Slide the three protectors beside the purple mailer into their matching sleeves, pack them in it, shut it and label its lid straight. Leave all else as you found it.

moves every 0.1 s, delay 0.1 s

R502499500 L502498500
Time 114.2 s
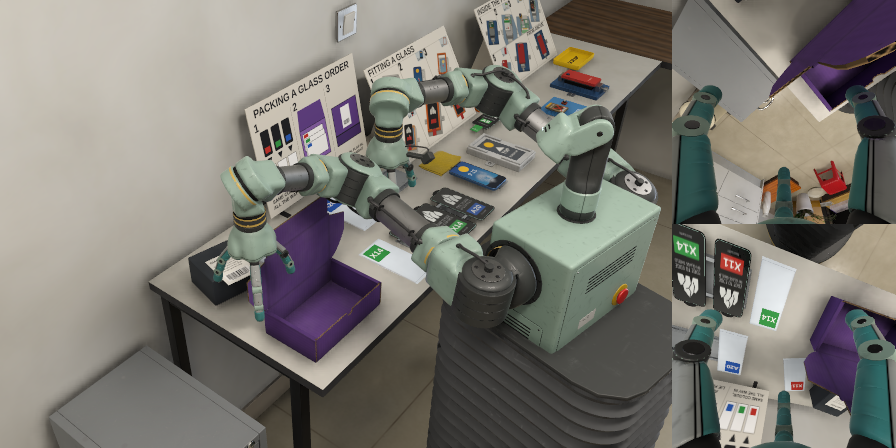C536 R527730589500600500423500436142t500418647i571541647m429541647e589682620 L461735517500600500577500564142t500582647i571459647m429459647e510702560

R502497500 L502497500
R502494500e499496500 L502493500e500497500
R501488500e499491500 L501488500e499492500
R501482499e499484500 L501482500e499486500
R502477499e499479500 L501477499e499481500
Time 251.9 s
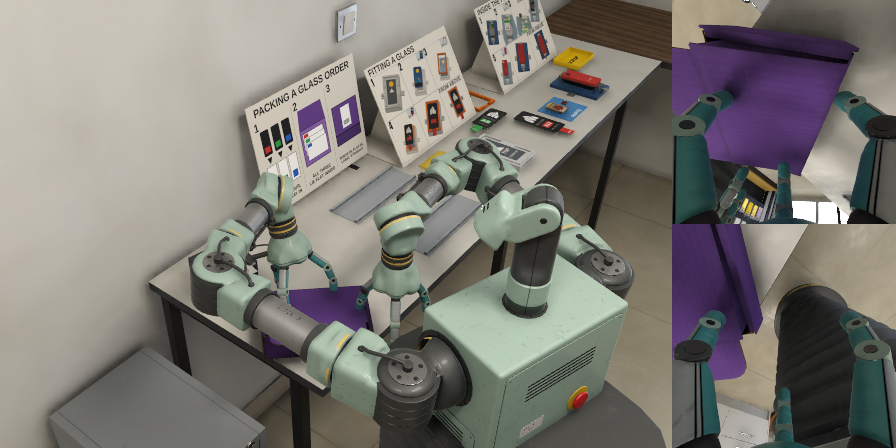C536 R529757517500600500584500446142t500420647i568539648m432539648e572700572 L481762540521596479435530570125t500571646i561465647m439465647e451704484

R502513498 L501499499i497501500m502501500
R501511498
R501510499 Lt500499500i500501499
R501508499
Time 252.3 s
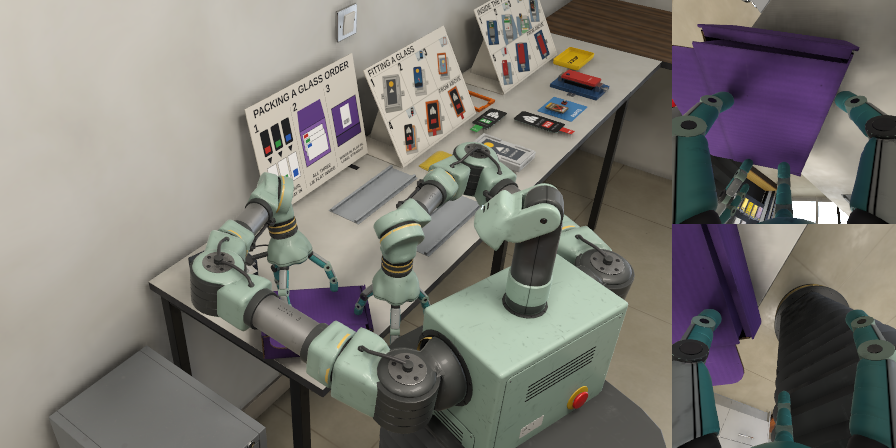C536 R529762517500600500584500446142t500417646i571541647m429541646e571703572 L481762540521596479435530570124t500570646i560465647m439465647e451704484

Rt500501501
hold
R501500500
hold
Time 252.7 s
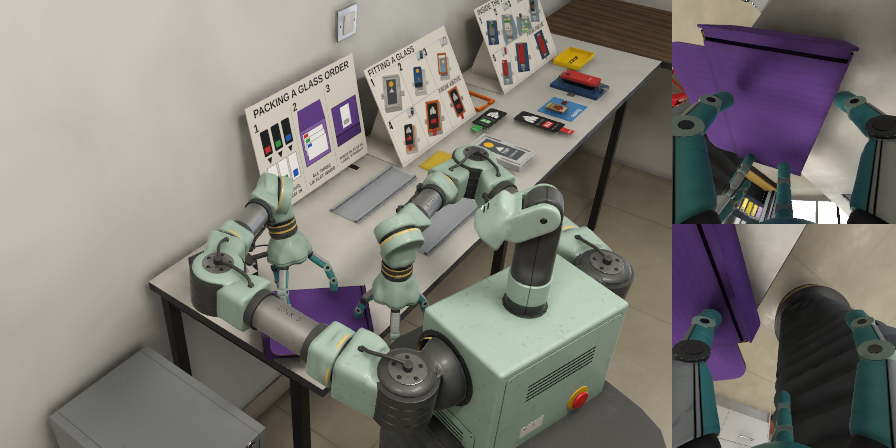C536 R529764517500600500584500446142t500417647i571541647m429541647e571705572 L481762540521596480435529570124t500570646i560465646m439465647e451704484

hold
R502500503
R504500507t500502500
R506500512
R507500517
R507500521
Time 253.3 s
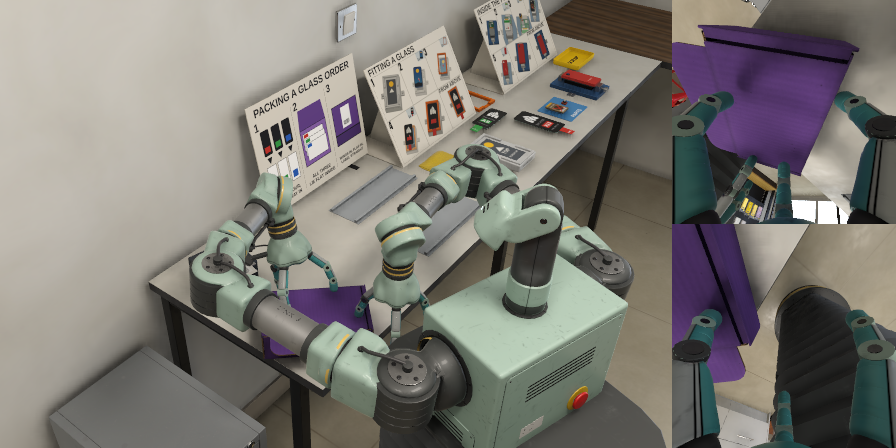C536 R529764518500600500584500446142t500418646i571541647m429541647e573705573 L481762540521596480435529570124t500570646i560465646m439465647e451704483

R506500524
R505500526
R504500527
R502500528t500500501
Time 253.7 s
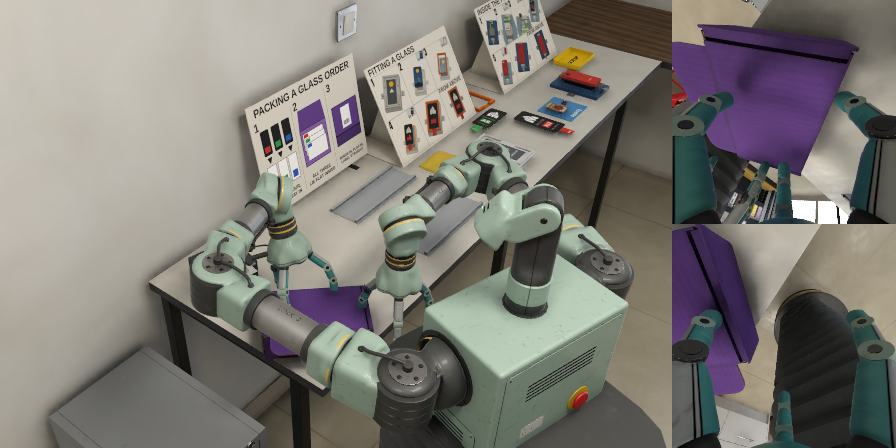C536 R531764526499600500584500446142t500419646i571541647m429541647e579704576 L481762540521596480435529570124t500570646i560465646m439465647e451704484

R501500528
R499500527
R498500526
R496500526
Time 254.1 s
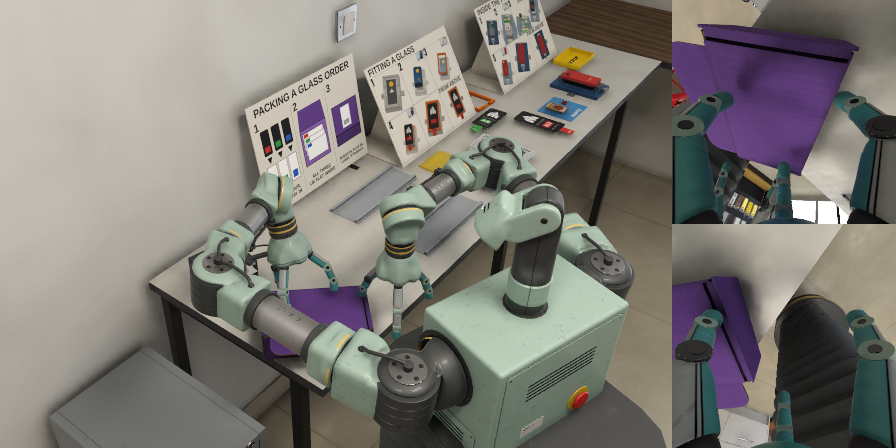C536 R531764535499600500584500446142t500419647i571541647m429541647e586703579 L481762540521596480435529570124t500570646i560465646m439465647e451704484

R495500525
R494500523t500499499
R495500520
R495500516
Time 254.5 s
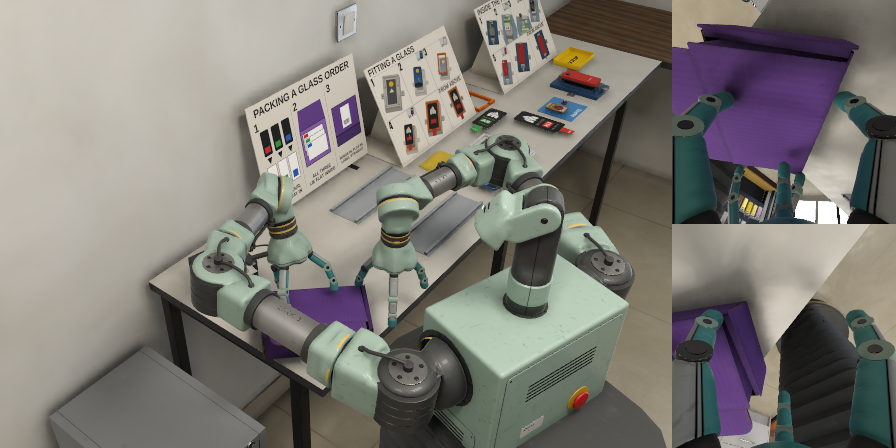C536 R529764543500600500584500446142t500418647i571541647m429541647e589702580 L481762540521596480435529570124t500570646i560465646m439465647e451704484

R496498511 Li500500501
R498498506
hold
hold
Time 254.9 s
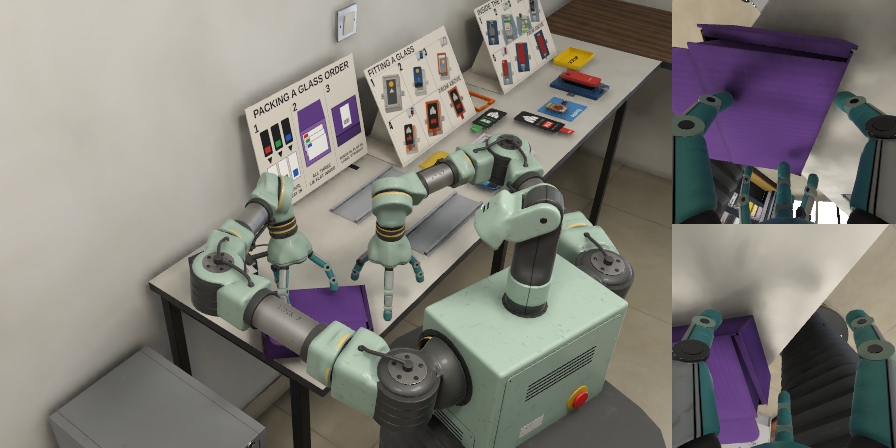C536 R527764548500600500584499446142t500418646i571541647m429541647e590702580 L481762540521596479435529570124t500570646i560465647m439465647e451704484

hold
R522497497500495500500
R540496492500489501500
R546498475500484502500 Li501500500
R536502456500481504500
